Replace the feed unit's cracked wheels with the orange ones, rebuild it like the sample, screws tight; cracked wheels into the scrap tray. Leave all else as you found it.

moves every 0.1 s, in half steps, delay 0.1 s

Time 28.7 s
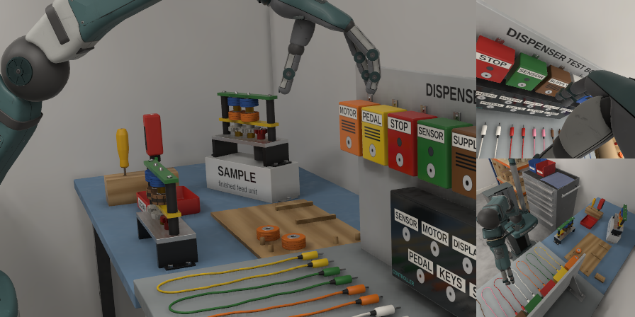C511 R528526510500600500597500475096t515488623i521606624m504606625e423516532

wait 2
Re494490501
R500502500e489480502
Re486472503
Re485468504
Re483462503
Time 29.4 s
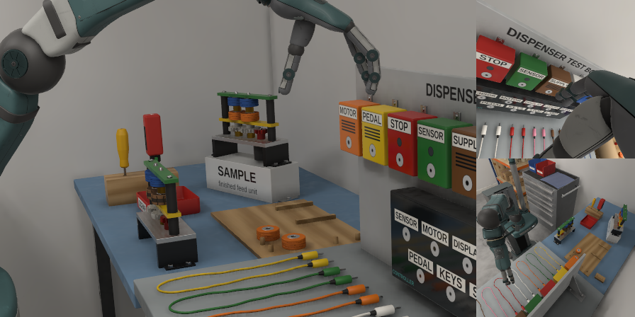C511 R528526510500600500597500475096t515488623i521606624m504606625e421511532

Re482456505
Re482452505
Re483450503
Re485450504
Re486450503
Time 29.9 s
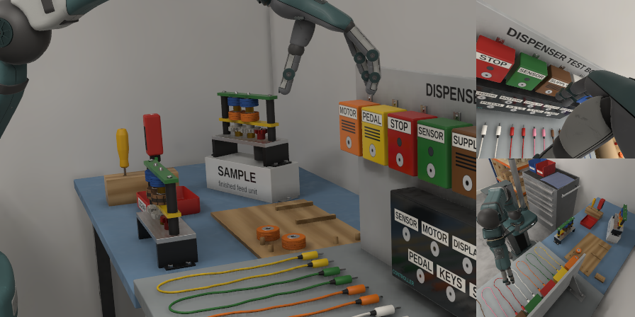C511 R528526510500600500597500475096t515488623i521606624m504606625e416498533

Re488450504
Re489452502
Re492454502
Re493456503
Re494456501
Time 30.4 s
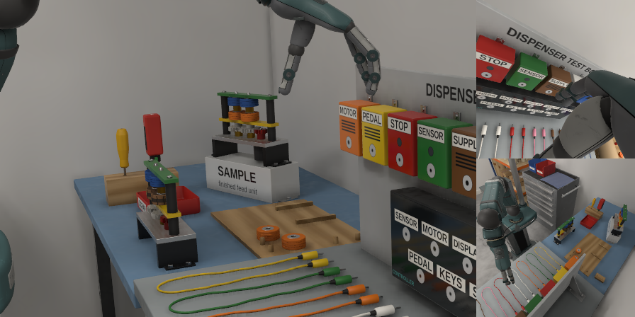C511 R528526510500600500597500475096t515488623i521606624m504606625e414485534

Re497458501
Re497464501
R500500500e497470501
Re500476500
R500498500e500480500
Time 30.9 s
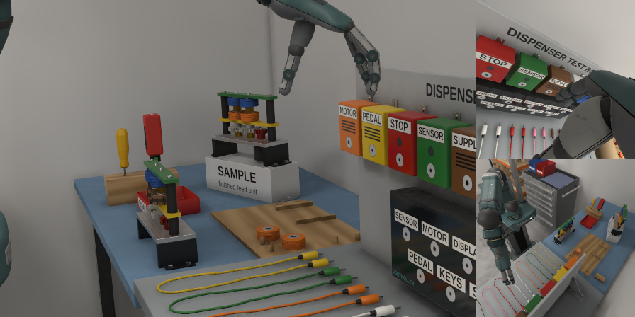C511 R528526510500600500597500475096t515488623i521606624m504606625e413476534

R500498500e500486500
Re500492500
hold
hold
hold
B498500496
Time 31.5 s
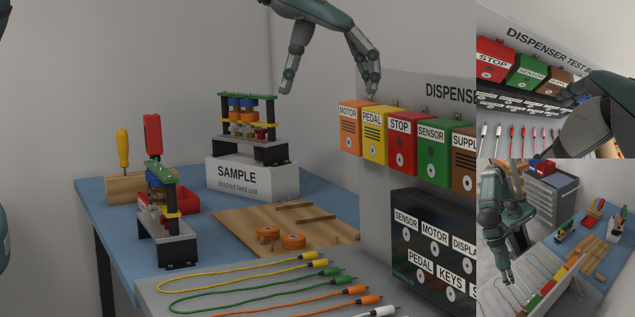C511 R528526510500600500597500475096t515488623i521606624m504606625e413474534

B494500488
B489500477
R498498496 B485500466
B480501456
R498500499 B476501447
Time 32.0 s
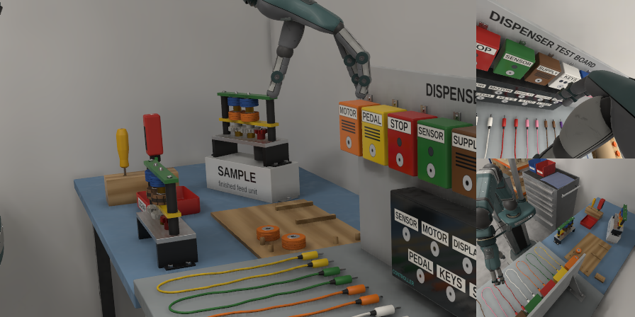C511 R519526492500600500594500466096t515488623i521606624m504606625e406474527

B472502441
B469502435
R498498499 B467502429
B465502425
B463503421
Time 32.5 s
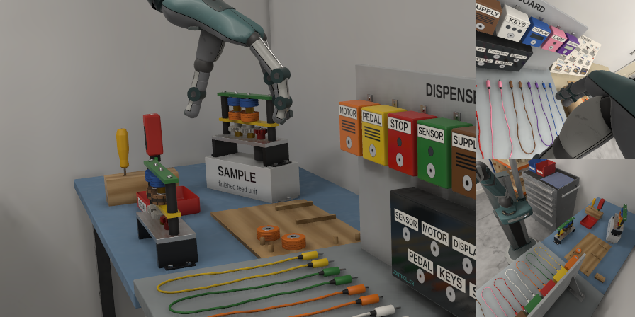C511 R485526450500600500583500444096t515488623i521606624m504606625e386474513

R500500500 B462503419
B462503420
B463503421
B464503423
B466503428
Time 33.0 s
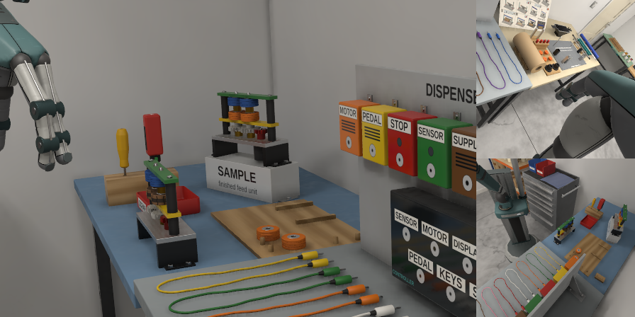C511 R434526413500600500562500422096t515488623i521606624m504606625e357474503

B468502434
B471502440
R502500501 B475502447
B479502455
B483501465
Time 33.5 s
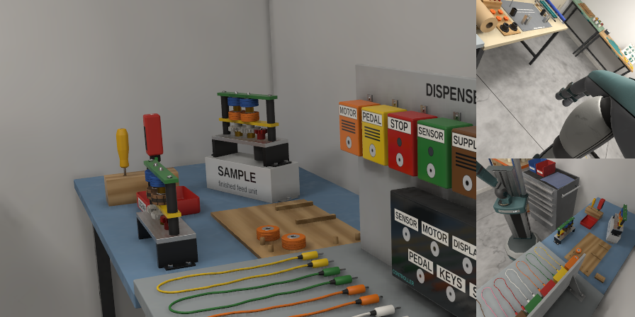C511 R393526398500600500545500411096t515488623i521606624m504606625e335474501

R502500501 B488501475
B493501484
R503500499
B498501503
B495501513
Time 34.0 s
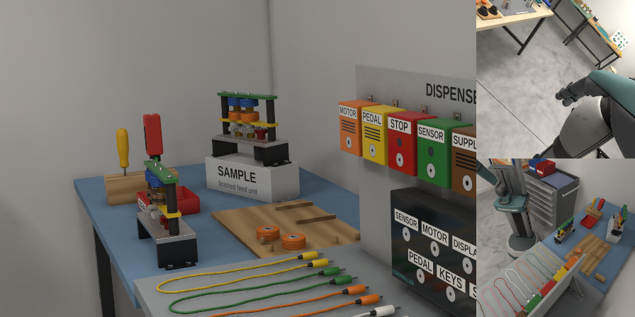C511 R381526395500600500539500408096t515488623i521606624m504606625e330474502

B492501525
R498498503 B489500536
R503500502 B486500546
B483500553
B480500562
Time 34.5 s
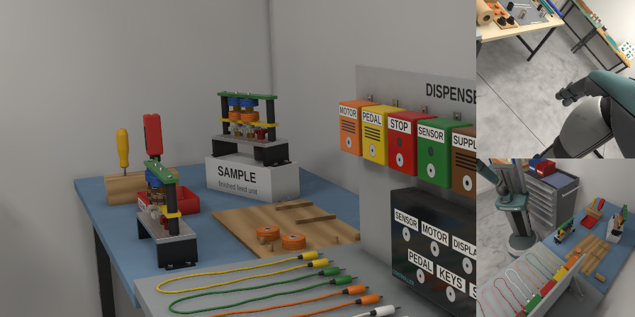C511 R392526408500600500549500413096t515488623i521606624m504606625e330474509

B478499570
R501500503 B476499578
B475499582
B474498585
B473498589
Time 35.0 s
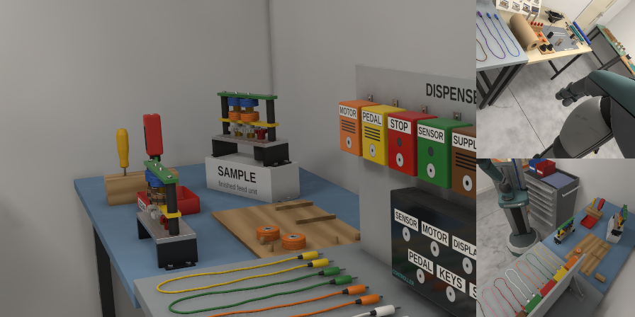C511 R415526445500600500572500430096t515488623i521606624m504606625e327474523

B472498589
B472498588
B473497587
B474497584
B476498578
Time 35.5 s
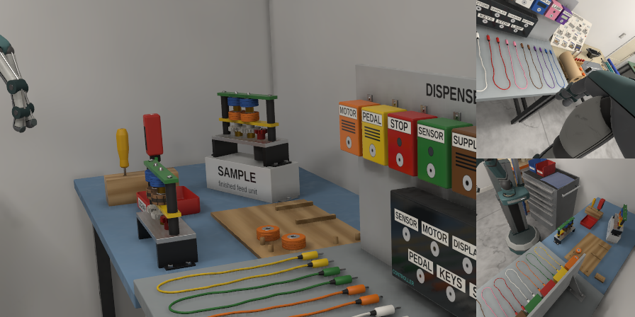C511 R426526486500600501588500453096t515488623i521606624m504606625e319474538

B478498570
R501500498 B479498565
B481498557
B484498547
R501500498 B488499537
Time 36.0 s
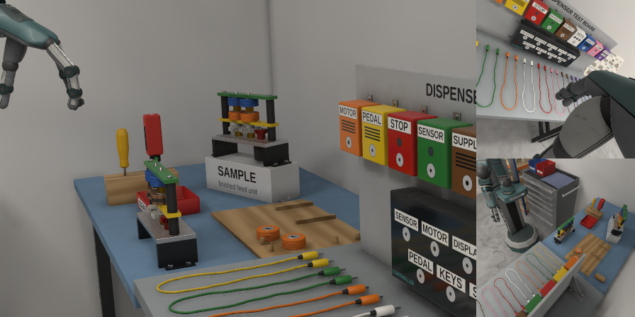C511 R426526524500600501597500477096t515488623i521606624m504606625e311474547

B491499527
B494499518
R500500500 B497499508
R501500498 B503499501
B513499499
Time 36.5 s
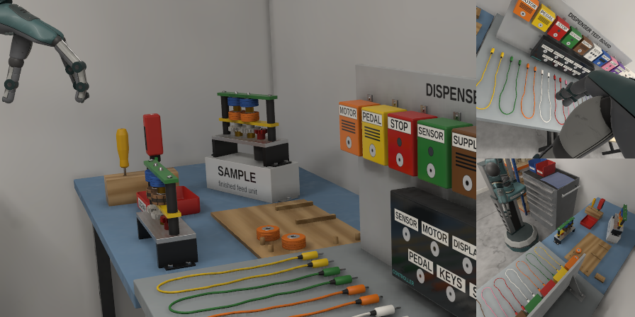C511 R425526533500600500598500483096t515488623i521606624m504606625e309474549

B524499499
B535499501
B544499502
B552499503
B559499503
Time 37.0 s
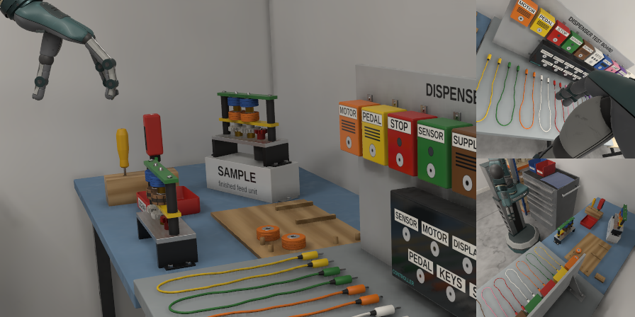C511 R443526539500600500598500482096t515488623i521606624m504606625e327474556

B564500503
B567500503
B567500502
B567500501
B565500501
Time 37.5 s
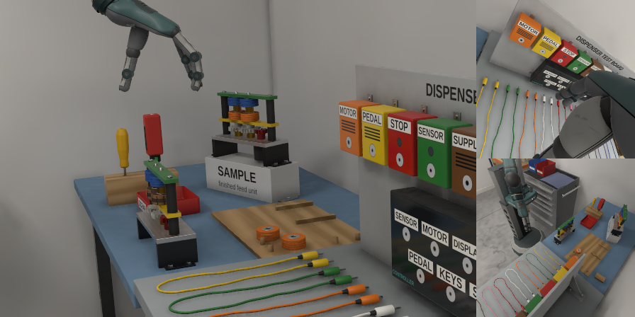C511 R473526553500600500598500482096t515488623i521606624m504606625e360474571

B561500501
B555500501
B548500501
B539500501
B528500501
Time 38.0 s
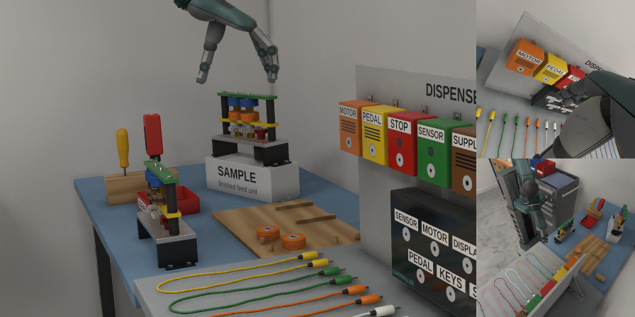C511 R502526566500600500598500482096t515488623i521606624m504606625e385474582

B518500501
hold
hold
hold
hold
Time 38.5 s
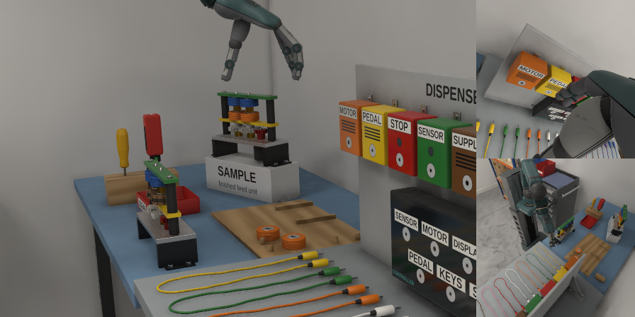C511 R506526569500600500599500483096t515488623i521606624m504606625e389474584

hold
hold
hold
hold
hold
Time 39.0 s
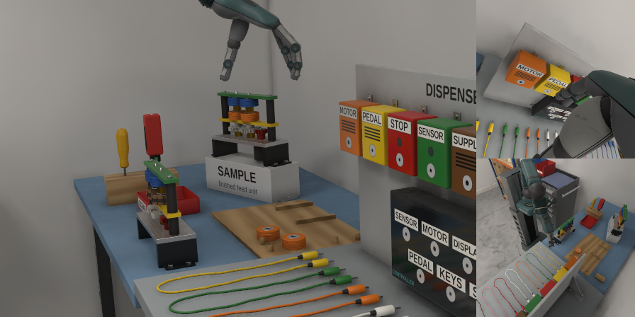C511 R506526568500600500598500482096t515488623i521606624m504606625e389474584

R493502517t500505501i500495501m500494500
R485506536503498499500t500512501i500488501m500488500
R473510564504496498500t500513501i500486501m500488500
R464514585505494496500t500513500i500489500m500488500
R458516597507492497500t500502500i500501500m500499500
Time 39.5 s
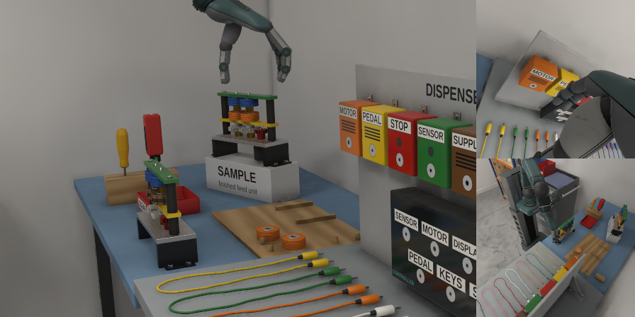C511 R501528580502600503599499486075t515502624i521591626m504593625e383471588

R459518603508492498500t500511500i500494500m500495500
R461518604509490497500t500505500i500496500m500495500
R459518603509490497500t500504500i500497500m500495500
R457518606508490498500t500503500i500499500
R459518607508488498500t501518498i500489499m500495499
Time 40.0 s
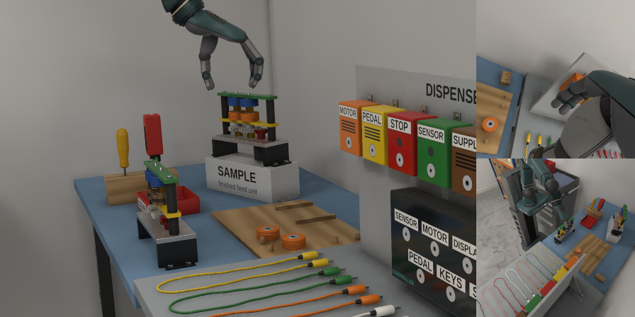C511 R489533610504599512600496495062t515510625i521587626m504587625e372468592

R460518606508488498500t500499500i500498500m500498500
R458518604510488500500i500501500
R457518606510488500500
R459518607510488500500
R459518607509488501500
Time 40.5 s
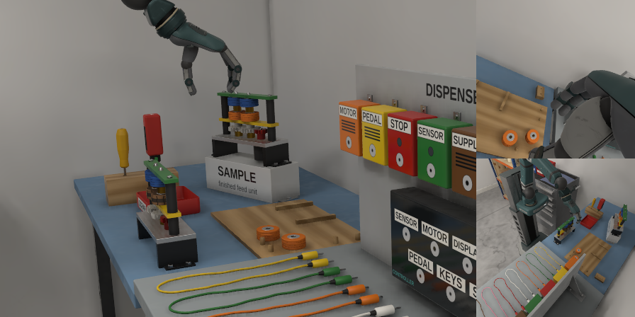C511 R479538638503598520600495506061t515509625i521585626m504585625e367467595

R457518606509486501500
R457518606509486501500
R457518606511488502500
R459518607511488502500
R459520607509486501500
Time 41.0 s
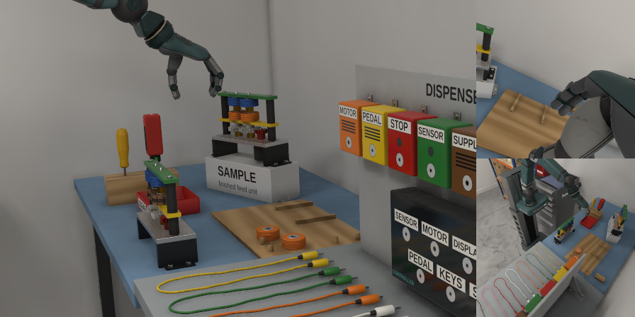C511 R468543665499596528598495518062t515508625i521585626m504585625e368467600

R458520604509488501500
R458518604511488502500
R457518606509488504500
R457518606509488504500
R458518604509490504500
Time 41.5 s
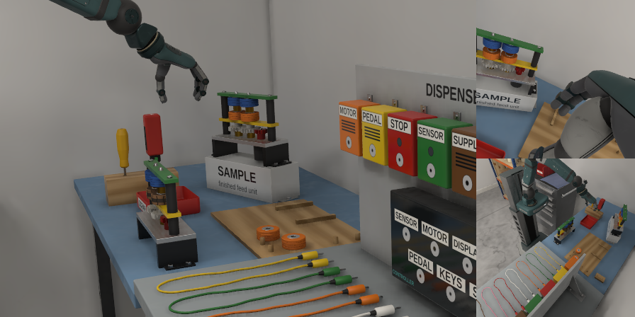C511 R459548690494594534596496528062t515508625i521585626m504585625e372469608

R458518604509490504500
R456518603509490504500
R456518603509492504500
R458518604511492505500
R458518604509492504500
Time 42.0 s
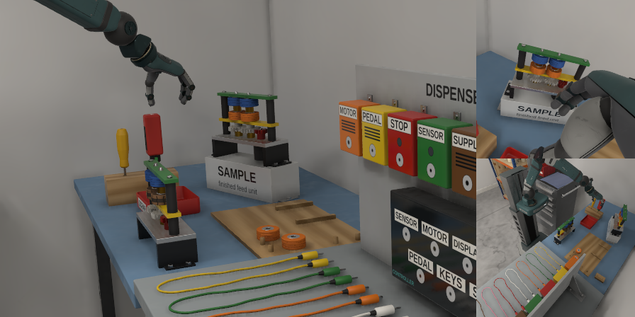C511 R447553721486590542593498536062t515508625i521585626m504585625e377474620

R459518603508492506500
R457518602508494506500
R459518600510494507500
R461518592508496506500
R471518567507496504500
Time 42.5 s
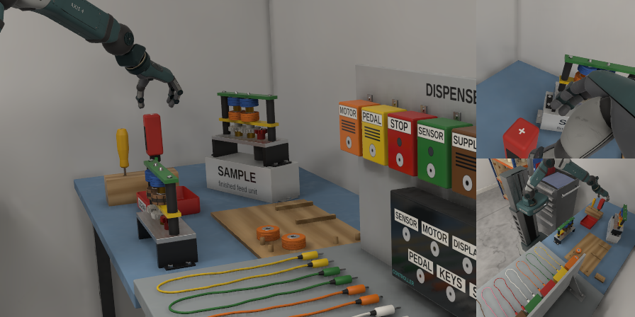C511 R437557745479586546591500541062t515508625i521585626m504585625e380483636

R482516541
R493510517
hold
hold
hold
R497512493t500503500i500498500m500499500
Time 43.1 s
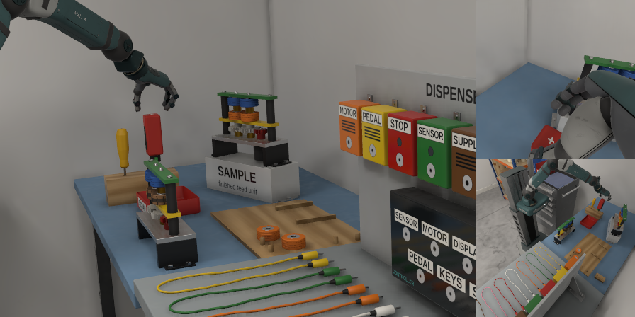C511 R435560751478585547591500542062t515508625i521585626m504585625e380486639

R496524488t500512499i500493499m500496499
R497526491t500505500i500496500m500495500
R499526494t500504500i500495500m500495500
R499528497t500502500i500496500m500496500
R500526500i500498500m500499500
